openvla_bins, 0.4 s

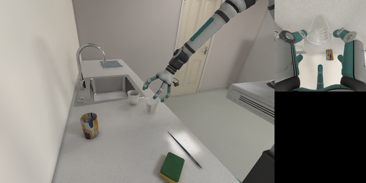R 94 9 734, -57 79 22, -46 -9 -88, 117, tips 0 -67 147, 63 -21 147, 39 54 147, -39 54 147, -63 -21 146. Camera 472, 3 -89 -45

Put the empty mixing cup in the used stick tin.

128 141 135 129 128 127 156 128 138 128 121 131 128 123 121 128 133 121 128 136 131 128
